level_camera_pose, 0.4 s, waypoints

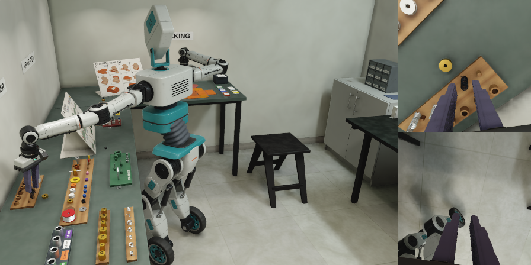R -99 717 2504, 2 100 -8, 97 0 23, 19. L -719 829 1318, -15 99 5, -34 0 -94, 28. Base. Camera 899, 0 39 92, 100 -1 0
R475679876502600492597500523019 L320707579485599505466500406028 B500500500

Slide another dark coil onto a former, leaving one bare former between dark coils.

L320714580
